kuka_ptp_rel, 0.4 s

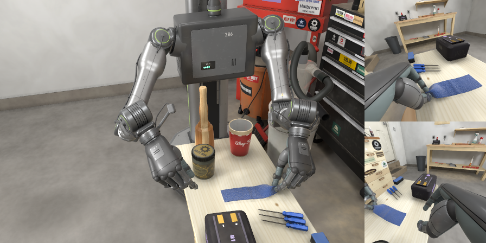R joints 48 31 86 52 -86 31, 790 -260 92, 0 55 -84, 100 0 0, 17, tips 18 32 148, 18 80 150, 8 52 88, -12 48 79, -25 46 71. L joints 52 -1 81 15 -86 30, 800 7 17, 0 -43 -90, -100 1 0, 0, tips 19 -46 148, 19 -66 149, 8 -52 81, -12 -50 72, -25 -47 65. Torso joints 454. Camera 1426 -353 714, -83 10 -55, 16 98 -6

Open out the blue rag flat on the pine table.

R: PTP_REL {A1 0.79, A2 -4.51, A3 0.86, A4 -7.10, A5 -2.51, A6 -0.89}
R: GRIP(20.0)
R: SET_thumb({thumb_x 0.0, thumb_y -1.3, thumb_z 0.0})
R: SET_index({index_x 0.1, index_y 1.2, index_z 0.0})
L: GRIP(8.6)
L: SET_thumb({thumb_x -0.5, thumb_y 7.6, thumb_z 0.6})
L: SET_index({index_x -0.5, index_y -5.7, index_z 0.8})
L: SET_middle({middle_x 0.1, middle_y 0.4, middle_z 1.7})
L: SET_ring({ring_x 0.2, ring_y -0.2, ring_z 1.1})
L: SET_little({little_x -0.6, little_y 0.2, little_z 2.1})
